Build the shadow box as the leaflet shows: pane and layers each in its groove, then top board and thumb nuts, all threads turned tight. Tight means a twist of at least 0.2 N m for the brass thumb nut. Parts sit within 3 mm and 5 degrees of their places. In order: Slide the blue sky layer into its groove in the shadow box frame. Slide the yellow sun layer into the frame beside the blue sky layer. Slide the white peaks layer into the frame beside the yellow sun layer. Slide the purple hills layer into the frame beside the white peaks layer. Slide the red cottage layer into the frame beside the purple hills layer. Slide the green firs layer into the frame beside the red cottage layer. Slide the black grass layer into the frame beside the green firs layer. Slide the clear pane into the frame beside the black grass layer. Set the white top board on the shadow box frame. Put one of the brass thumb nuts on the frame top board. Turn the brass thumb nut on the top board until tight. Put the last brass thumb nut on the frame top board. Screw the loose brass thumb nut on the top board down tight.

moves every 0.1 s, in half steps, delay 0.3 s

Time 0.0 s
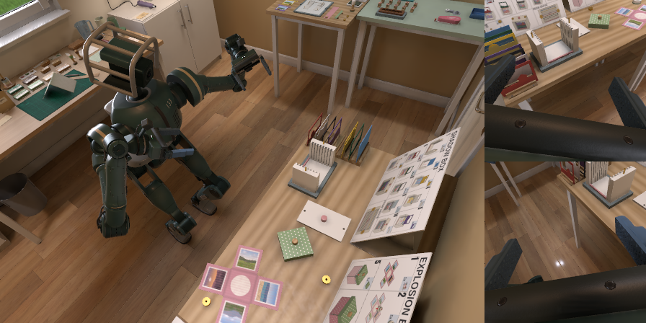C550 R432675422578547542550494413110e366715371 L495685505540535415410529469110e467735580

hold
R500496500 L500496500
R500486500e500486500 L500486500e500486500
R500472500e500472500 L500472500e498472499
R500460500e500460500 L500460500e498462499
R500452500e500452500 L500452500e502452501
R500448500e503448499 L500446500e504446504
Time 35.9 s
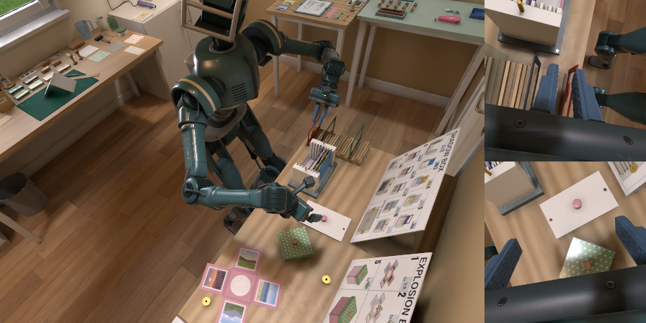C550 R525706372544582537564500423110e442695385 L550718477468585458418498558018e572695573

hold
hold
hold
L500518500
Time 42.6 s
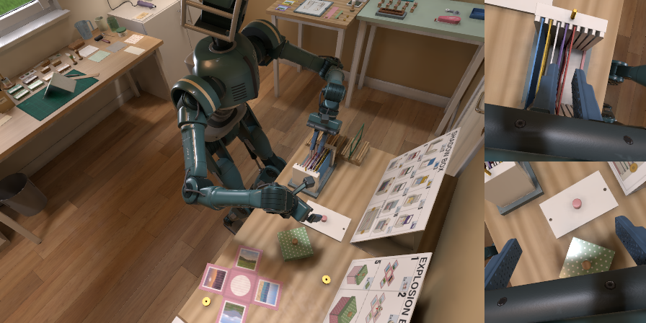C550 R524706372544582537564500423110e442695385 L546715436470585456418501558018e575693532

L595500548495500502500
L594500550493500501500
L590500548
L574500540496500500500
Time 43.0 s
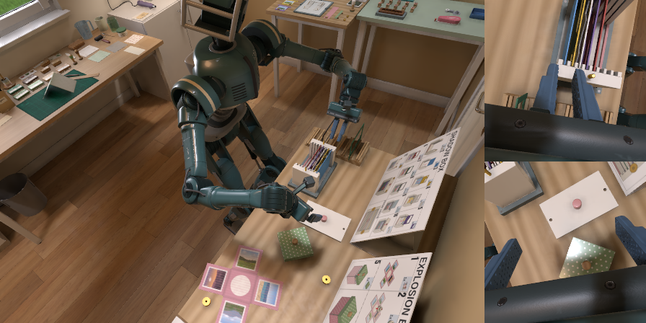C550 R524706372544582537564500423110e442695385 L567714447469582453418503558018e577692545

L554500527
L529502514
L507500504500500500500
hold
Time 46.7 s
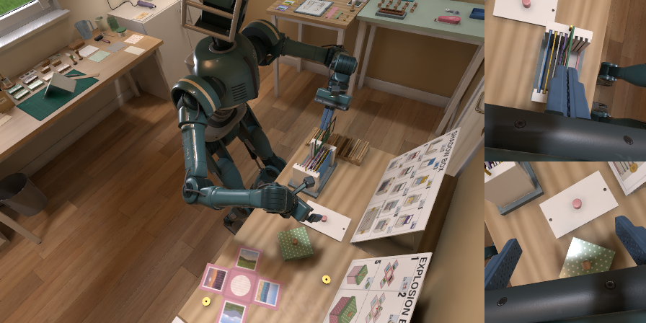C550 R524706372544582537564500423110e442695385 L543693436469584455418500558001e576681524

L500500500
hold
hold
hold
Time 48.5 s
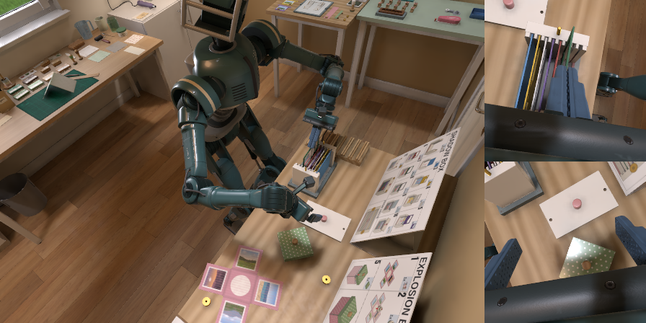C550 R525706372544582537564500423110e442695385 L538714434465579450418500557001e573696531

L500506500
hold
hold
hold
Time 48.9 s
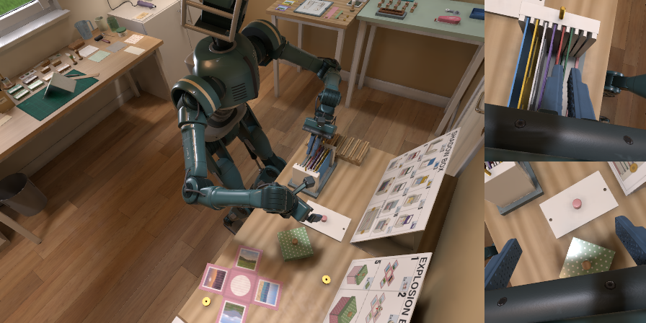C550 R525706372544582537564500423110e442695385 L538722435465579450418500558017e572698533

L500480500
L504462506
L521462533
L538476562503500499500
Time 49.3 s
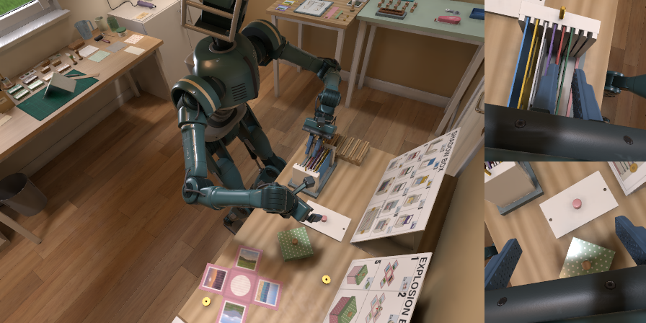C550 R525706372544582537564500423110e442695385 L538721435465579450418500558018e573698532

L549492576504500500500
L552504580506502501500
L553508581
L552508582504500500500
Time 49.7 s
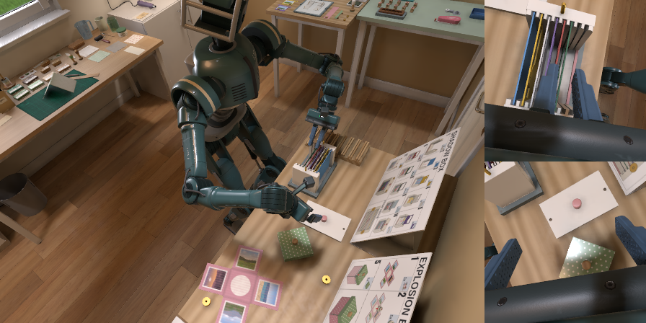C550 R525706372544582537564500423110e442695385 L544715443466580451418500557018e576694543

L552508582505500498500
L550506579504500500500
L540506563504500500500
L527504545
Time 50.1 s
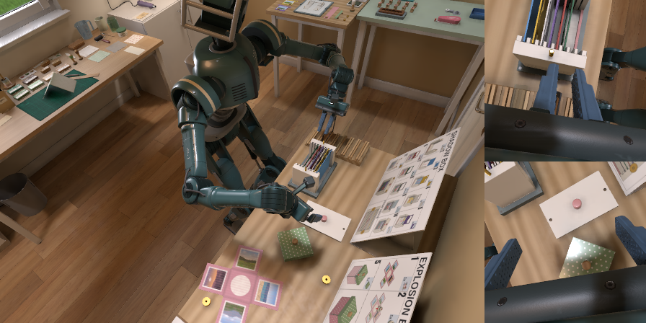C550 R525706372544582537564500423110e442695385 L556716461466582454418498557018e576692561

L515502523
hold
hold
hold
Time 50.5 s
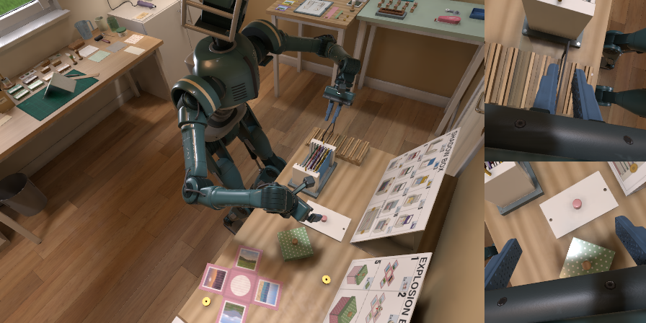C550 R524706372544582537564500423110e442695385 L563717473466583456418497557018e574690570

hold
L500520500502500501500
L500538500
L499538502
L499530502
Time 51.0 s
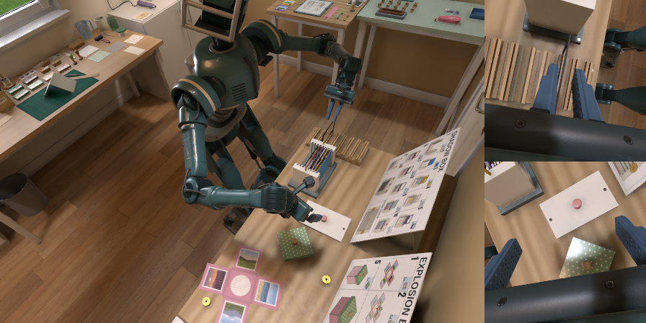C550 R524706372544582537564500423110e442695385 L564718474466583456418497558018e574691570

L499518502
hold
L500500500
L500500500500500500482
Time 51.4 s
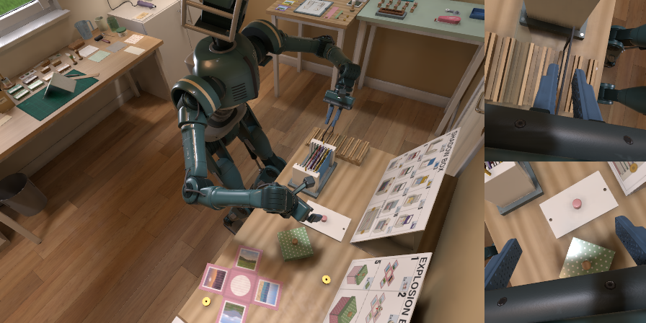C550 R524706372544582537564500423110e442695385 L564725474466583457418496558018e573693571

hold
hold
hold
hold
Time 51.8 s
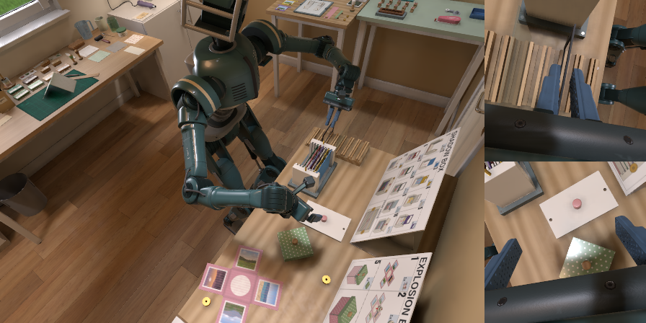C550 R524706372544582537564500423110e442695385 L564726474466583456418497558004e573693571

hold
L500480500
L501456498
L501432498
L498414499499500497500
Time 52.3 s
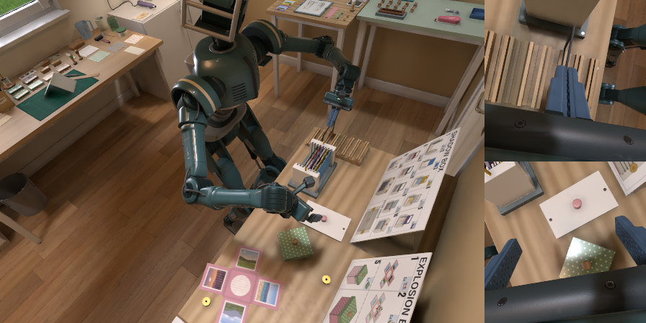C550 R525706372544582537564500423110e442695385 L564725474466583457418496558001e573693571

L496404498497500496500
L492400494
L480410474499500497500
L464428451500500496500
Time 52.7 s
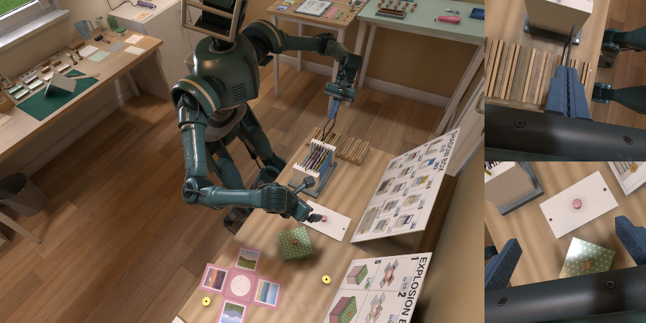C550 R525706372544582537564500423110e442695385 L564709474467584456418498557001e576687568

L452462431502500496500
L445488418504500497500
L442504415504500497500
L441508417504500497500
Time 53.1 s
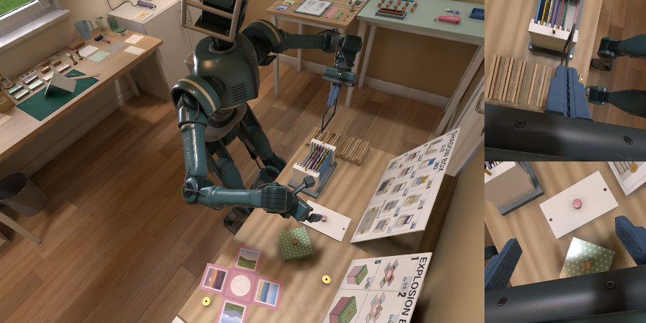C550 R524706372544582537564500423110e442695385 L558692466469584455418501557001e580681554

L441508417
L444508420501500498500
L453508434501500498500
L466504452501500498500
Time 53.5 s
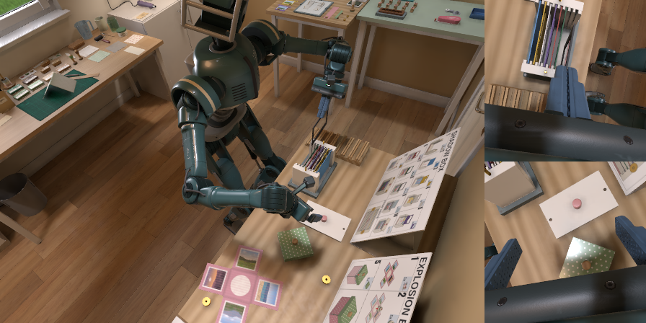C550 R525706372544582536564500423110e442695385 L545692448471586458418500557001e579679533

L483502476
hold
hold
hold
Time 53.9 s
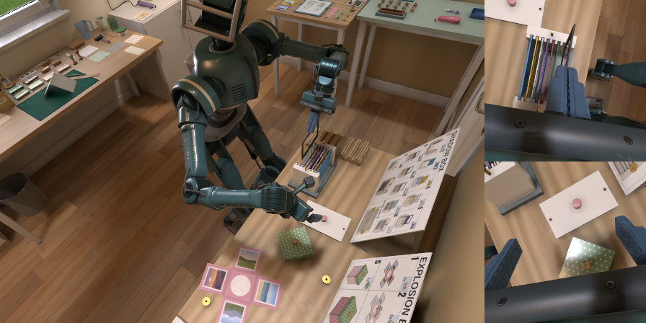C550 R524706372544582537564500423110e442695385 L535693435472587459418500558001e576677521

hold
hold
hold
L498514499
L499528497
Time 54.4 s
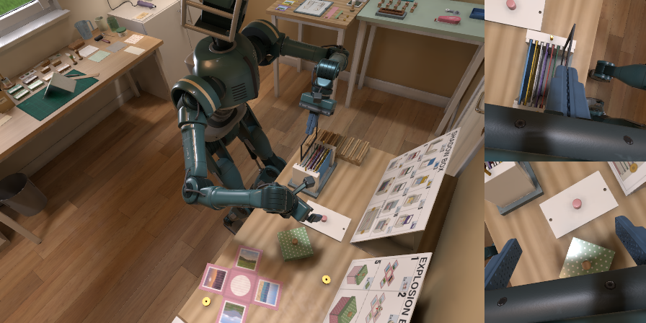C550 R524706372544582537564500423110e442695385 L535693435472587459418501558001e576677521

L499532497
L497528496
L498530499497500501500
L503536504496500503500
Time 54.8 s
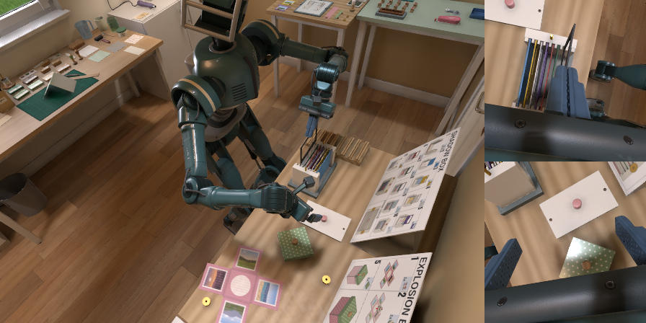C550 R525706372544582537564500423110e442695385 L535698435472587459418500558001e575680522

L505546507493500505500
L504554509492500507500
L504562506
L501568503
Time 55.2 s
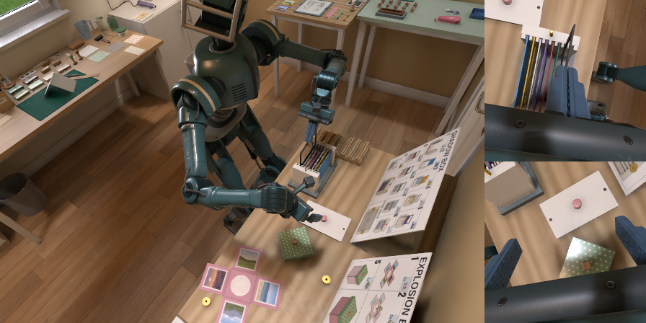C550 R524706372544582537564500423110e442695385 L535706435470585456418500558001e575686526

L500558500
L500540500500500500517
L502520501
hold
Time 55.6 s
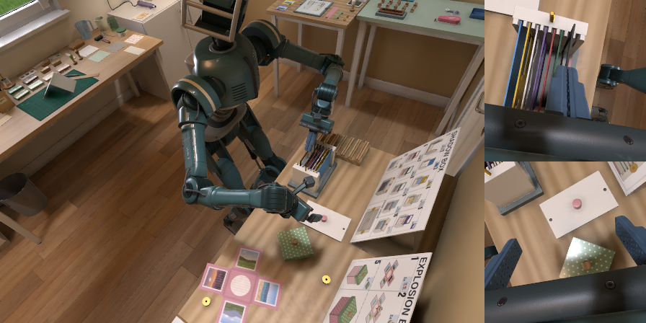C550 R525706372544582537564500423110e442695385 L535719436468583455418500558001e574693530

hold
hold
hold
L502478501
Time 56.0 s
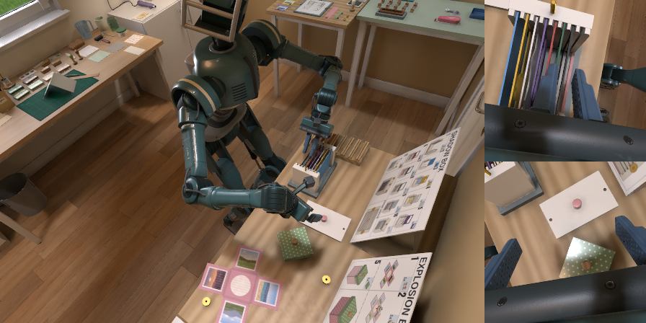C550 R524706372544582537564500423110e442695385 L536722436468583455419500558018e574695531

L508458506
L532462525499500502500
L562478545
L579490558499500502500
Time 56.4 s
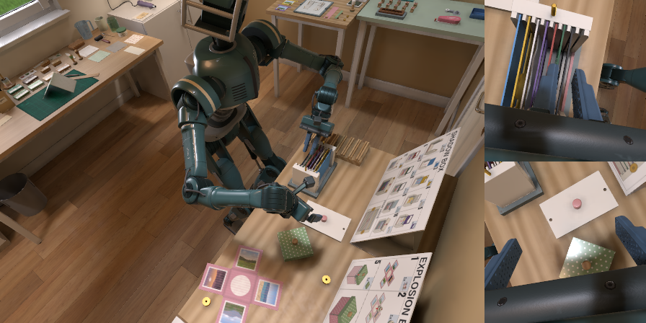C550 R524706372544582537564500423110e442695385 L536717437468583455418500558018e575692531

L582500559499500502500
L582504559501500503500
L582504559501500503500
L582504559501500503500
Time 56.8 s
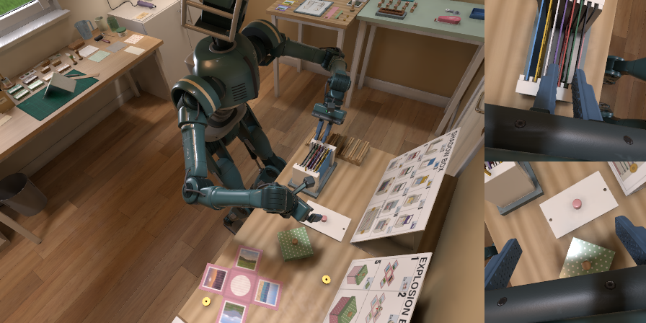C550 R525706372544582537564500423110e442695385 L552715448467583454418499558018e577691545

L579506558501500503500
L564504546
L546502532499500502500
L523502516
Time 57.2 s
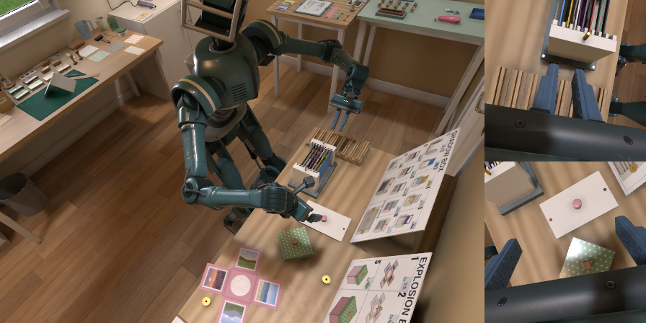C550 R524706372544582537564500423110e442695385 L570716460466582455418497558018e578689557

L506502505
hold
hold
hold
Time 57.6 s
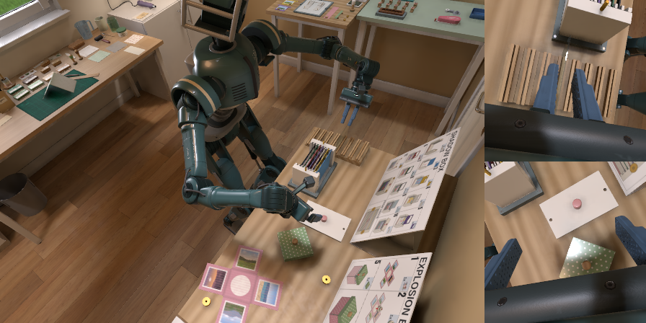C550 R524706372544582537564500423110e442695385 L577716465465582454418497558018e577689560

L498518499
L498534499
L500538500
L499530502
L498516499
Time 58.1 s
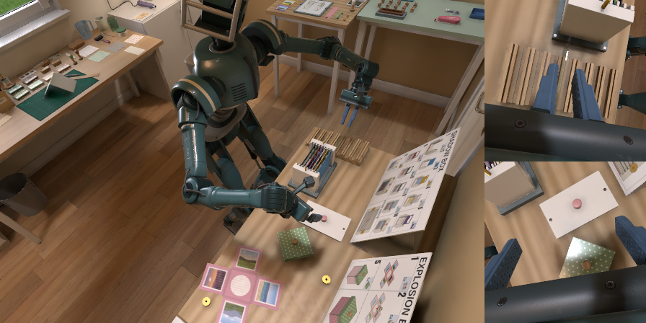C550 R524706372544582537564500423110e442695385 L577720465465582454418497558018e577690561

L500506500
hold
L500500500502500501482
hold
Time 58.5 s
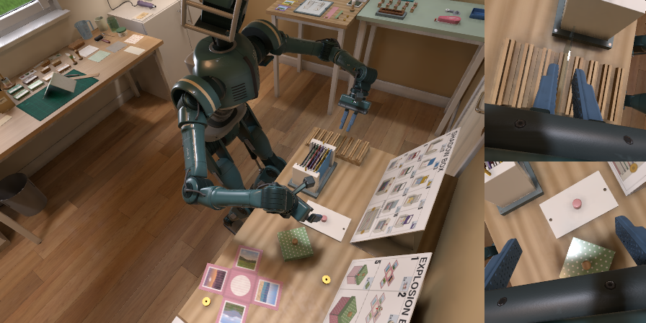C550 R524706372544582537564500423110e442695385 L576724465465582454418497558018e576692561

hold
hold
hold
hold
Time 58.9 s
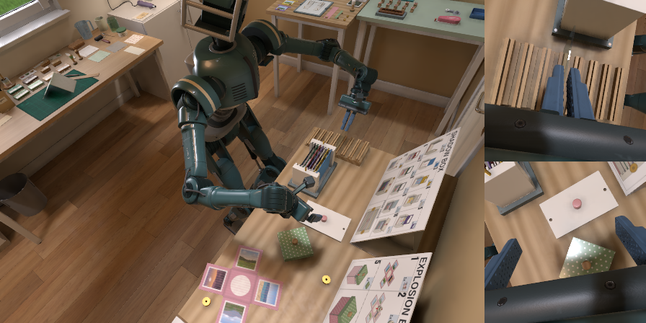C550 R524706372544582537564500423110e442695385 L576724465465582455418496558001e576692561

L500478500
L500454500498500499500
L500430500
L499412502499500497500
L495400497497500496500
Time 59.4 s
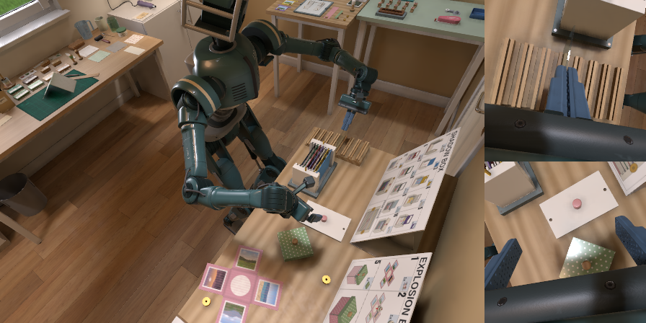C550 R525706372544582537564500423110e442695385 L576721465465582455418496558001e577690561

L485400490497500496500
L463418477
L438440460502500496500
L421472447504500497500
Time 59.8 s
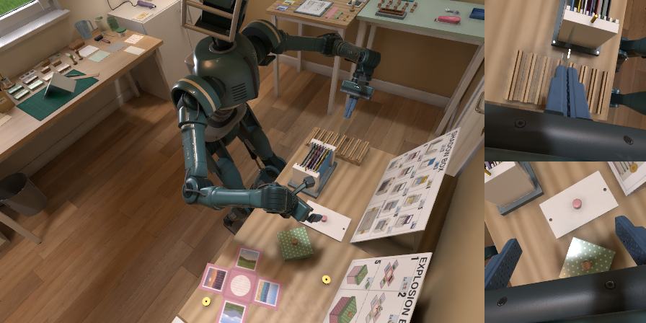C550 R525706372544582537564500423110e442695385 L576701464467582453418499557001e579682558

L415494442504500497500
L413506441
L413508441501500498500
L413508441504500497500
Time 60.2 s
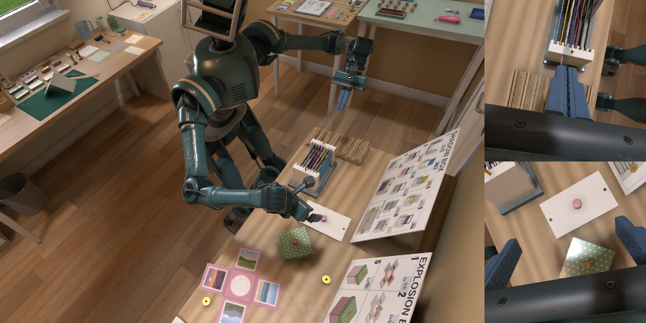C550 R524706372544582537564500423110e442695385 L562691455468583455418500557001e581678546

L417508442504500497500
L431506454
L451504469500500500500
L475502483
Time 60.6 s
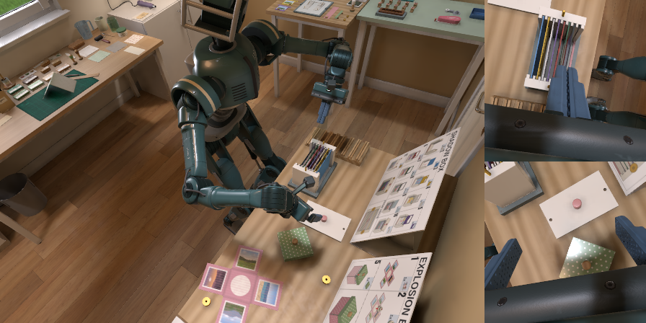C550 R525706372544582537564500423110e442695385 L542692443470585457418500557001e578677529

L492500494500500500500
hold
hold
hold
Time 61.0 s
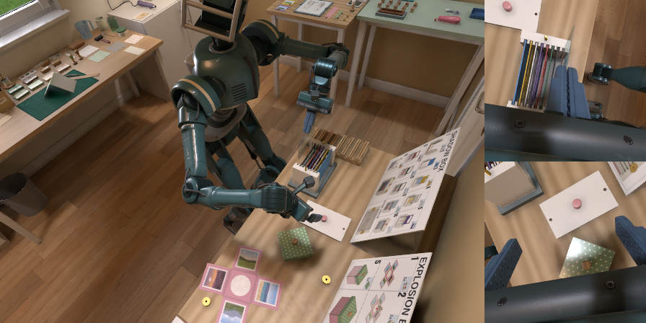C550 R524706372544582537564500423110e442695385 L533693437470585457418501557001e577677523

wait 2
L498514499
L496528498
L497532496
L499530497
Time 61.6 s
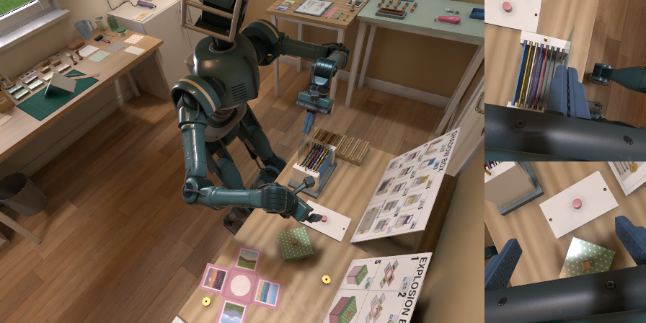C550 R524706372544582537564500423110e442695385 L533693437470585457418501557001e577677524

L502532501497500501500
L503536504496500503500
L504544506493500505500
L505552507493500505500
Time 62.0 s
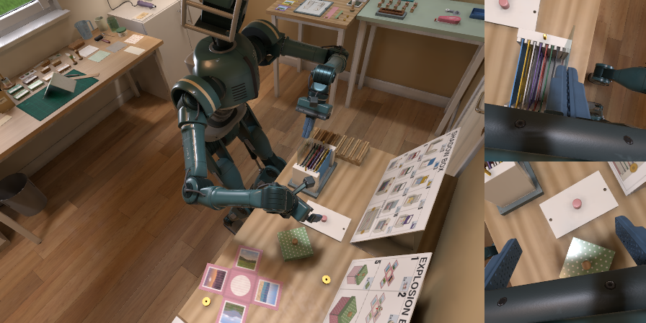C550 R524706372544582537564500423110e442695385 L532700436470585457418501557001e576681525

L504564506496500504500
L501568503497500501500
L500558500
L500540500500500500517
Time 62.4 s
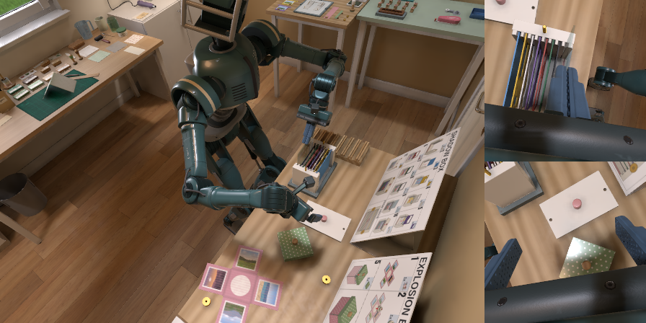C550 R525706372544582537564500423110e442695385 L533711438467582453418500558001e576689531

L502520501
L500506500
L500500500
hold
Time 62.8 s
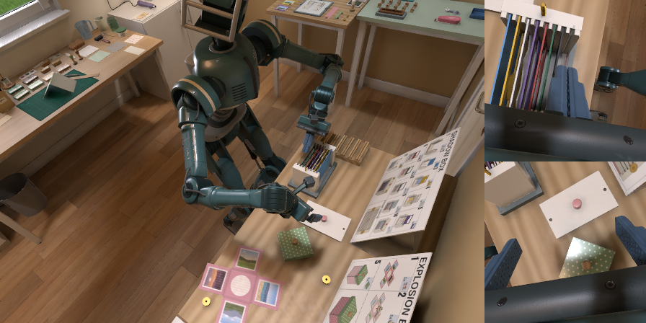C550 R524706372544582537564500423110e442695385 L533722438467581453418500558006e575694533

hold
hold
R509510505500492500460 L500476500
R519520512500484500460 L503452504
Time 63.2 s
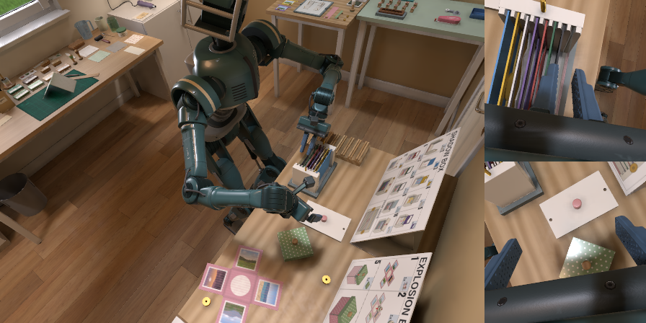C550 R524706372544582537564500423110e442695385 L533722438467581453418500558018e575694533

R529530517500476500460 L521444520500496500500
R537536521498470499460 L545446540500494500500
R542540523498468499462 L562468558500492500500
R542542523500466500500 L573490568500490500540
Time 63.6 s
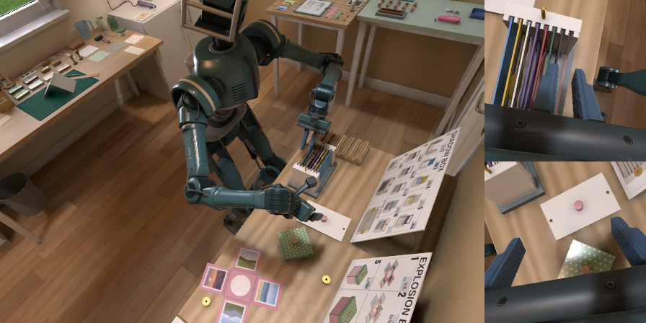C550 R527709373541582540570500429092e447695385 L534715439467582452418500557018e576690534

R542544523499466502500 L576502572502488501540
R540546522497466501500 L578504573502488501540
R537560521498468499500 L578504571501490498540
R533572519498472499500 L578502571501490498540
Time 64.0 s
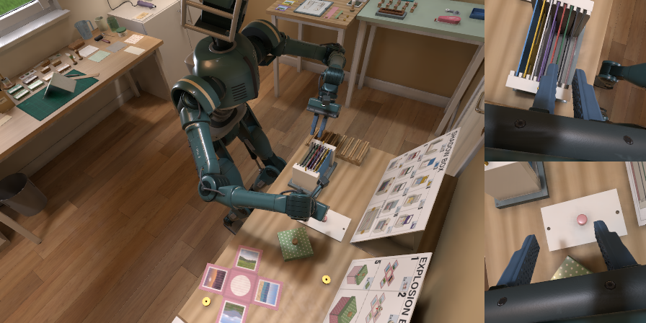C550 R536718378530582549586500449056e460695388 L548710451471582450414500551027e579687552

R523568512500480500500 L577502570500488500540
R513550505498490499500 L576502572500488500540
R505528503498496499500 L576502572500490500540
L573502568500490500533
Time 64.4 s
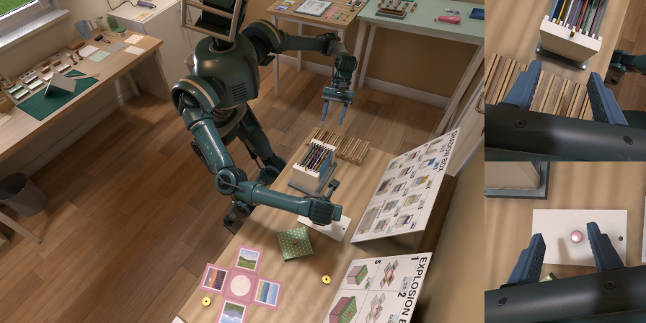C550 R544732382517582554595500470050e472694393 L566711467475582448410501544063e576685570

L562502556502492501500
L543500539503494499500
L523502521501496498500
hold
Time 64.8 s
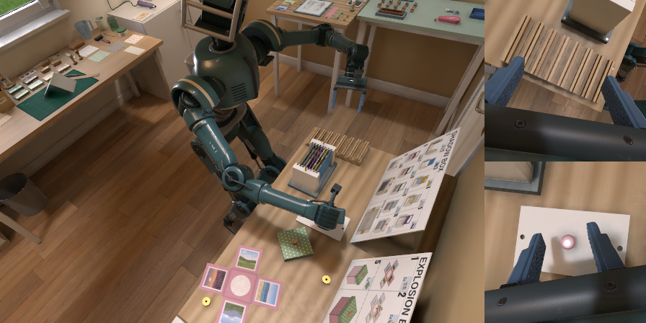C550 R545737383516582554596499473050e474694394 L583711482480582446407501536099e572682582

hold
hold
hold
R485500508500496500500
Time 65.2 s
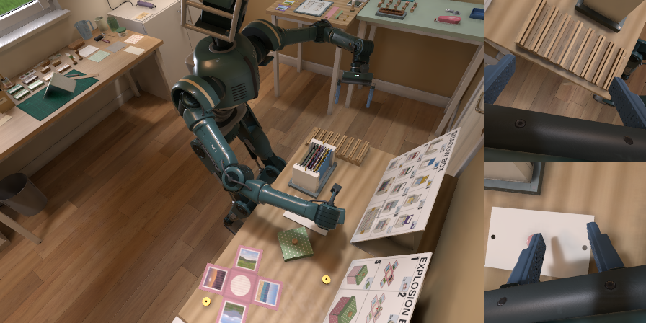C550 R545737383516583554596499473050e474694394 L587711486481582446406501534110e572681584

R467500517500490500500
R446500527502486501500
R435500532502482501500
R444502528502484501500
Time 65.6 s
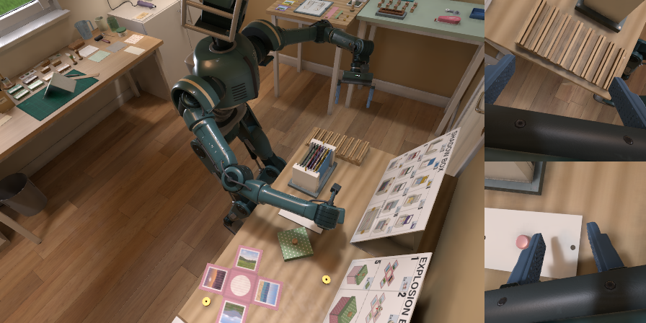C550 R543737384515583554597499475050e470696393 L587711486481582446406501534110e572681584

R458500521502488501500e458502486
R478500512e475494487
hold
R500500500
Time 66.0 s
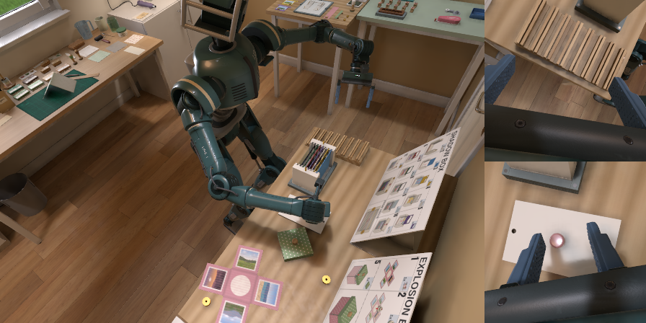C550 R531737390508582556599500486050e458700390 L587711485481582446406501534110e572681584

hold
hold
R500516500500498500486
R500532500
R498538499500500500500 L500500500
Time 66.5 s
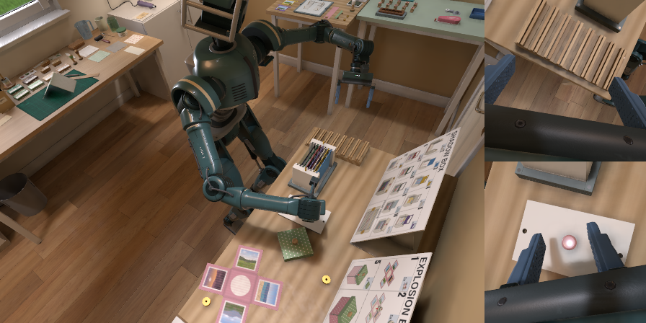C550 R529737391507582556599500487050e457700390 L587711486481582446406501534110e572681584

R498536499
R500532500
R500526500
R500516500
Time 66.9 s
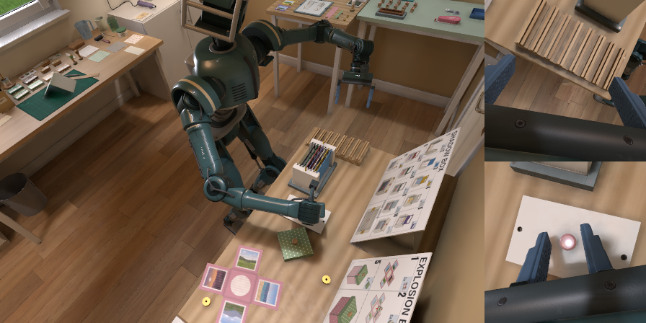C550 R529743391507582556599500488036e457702391 L587711485481582446406501534110e572681584

hold
hold
R500500500500500500464
hold
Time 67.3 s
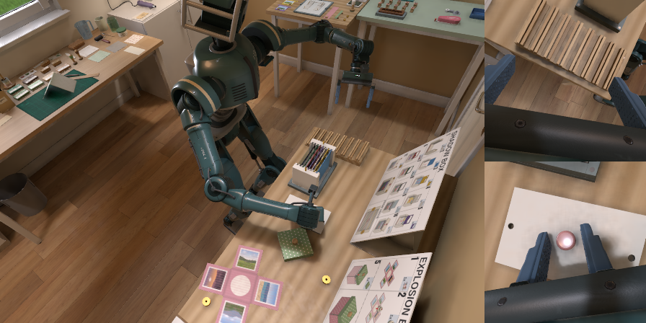C550 R529748391507582557599500488036e457703392 L587711485481582446406501534110e572681584

hold
hold
hold
hold
